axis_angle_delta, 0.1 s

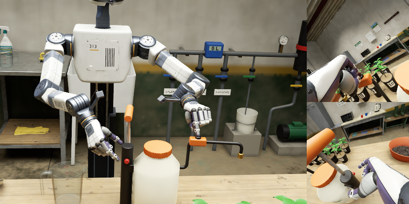R 770 52 253, 2 77 -63, 97 -16 -16, 53, tips 15 0 125, 15 94 125, 6 44 75, -10 40 66, -21 40 59. L 793 332 329, 67 10 -73, -72 -10 -68, 0, tips 21 -44 81, 17 -50 125, 6 -43 74, -10 -40 67, -22 -38 59. Camera 1974 -15 904, -92 14 -36, 13 99 6

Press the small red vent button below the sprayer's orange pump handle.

right position: 0.1 0.3 -0.2; rotation: -0.64 0.72 0.27 0.1; gripper: 5.2; thumb: -0.1 0.1 -0.1; index: 0.0 -0.4 0.0; middle: 0.1 0.0 0.0; ring: 0.0 0.0 0.0; little: 0.0 0.0 0.0
left position: 0.1 0.0 -0.2; rotation: 0.08 0.99 0.06 0.4; thumb: 0.0 0.0 0.0; index: 0.1 0.7 -0.2; middle: 0.0 0.0 0.1; ring: 0.0 0.0 0.0; little: 0.0 0.0 0.0
